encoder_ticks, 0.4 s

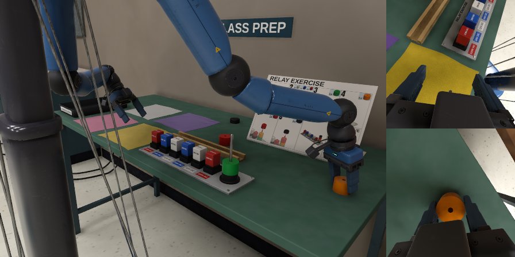R joints 35 26 53 3 -64 -11, 534 -527 27, 23 -11 -97, -43 -90 0, 51. L joints 39 -13 106 40 -108 -106, 333 243 107, 17 -65 -74, -97 -26 0, 94. Torso joints 830. Base. Camera -299 -753 436, 66 68 -31, 72 -70 1
2452,2340,2647,2079,1325,1923,51,2489,1902,3253,2505,819,840,94,830,0,0,2048

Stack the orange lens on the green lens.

2452,2337,2661,2079,1314,1924,48,2489,1902,3253,2505,819,840,94,830,0,0,2048
